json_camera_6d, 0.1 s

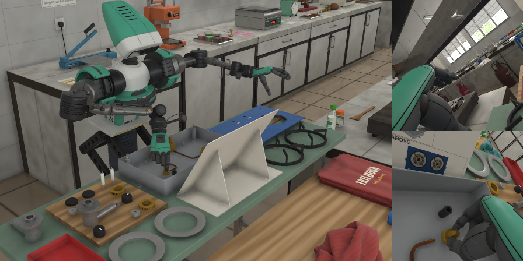R -120 145 1755, 1 91 41, 16 40 -90, 4, tips 16 33 124, 16 59 126, 6 45 63, -10 43 56, -22 42 51. L 392 -215 2125, 69 72 11, -68 58 45, 96, tips 15 12 123, 21 -106 124, 4 -106 125, -13 -107 122, -28 -104 102. Base. Camera 872, 0 -92 -40
{"right": {"position": [-0.120, 0.145, 1.755], "rotation": [0.987, -0.076, 0.142, 0.161, 0.400, -0.902], "gripper": 0.004, "thumb": [0.016, 0.033, 0.124], "index": [0.016, 0.059, 0.126], "middle": [0.006, 0.045, 0.063], "ring": [-0.010, 0.043, 0.056], "little": [-0.022, 0.042, 0.051]}, "left": {"position": [0.392, -0.215, 2.125], "rotation": [-0.262, 0.382, -0.886, -0.678, 0.581, 0.451], "gripper": 0.096, "thumb": [0.015, 0.012, 0.123], "index": [0.021, -0.106, 0.124], "middle": [0.004, -0.106, 0.125], "ring": [-0.013, -0.107, 0.122], "little": [-0.028, -0.104, 0.102]}, "base": [0.000, 0.000, 0.000]}

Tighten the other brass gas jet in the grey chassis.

{"right": {"position": [-0.120, 0.145, 1.756], "rotation": [0.947, 0.128, -0.296, -0.322, 0.374, -0.869], "gripper": 0.000, "thumb": [0.018, 0.046, 0.120], "index": [0.018, 0.044, 0.121], "middle": [0.006, 0.045, 0.063], "ring": [-0.010, 0.043, 0.056], "little": [-0.021, 0.041, 0.051]}, "left": {"position": [0.393, -0.214, 2.125], "rotation": [-0.263, 0.381, -0.886, -0.678, 0.580, 0.451], "gripper": 0.096, "thumb": [0.015, 0.012, 0.123], "index": [0.021, -0.106, 0.124], "middle": [0.004, -0.106, 0.125], "ring": [-0.013, -0.107, 0.122], "little": [-0.028, -0.104, 0.102]}, "base": [0.000, 0.000, 0.000]}
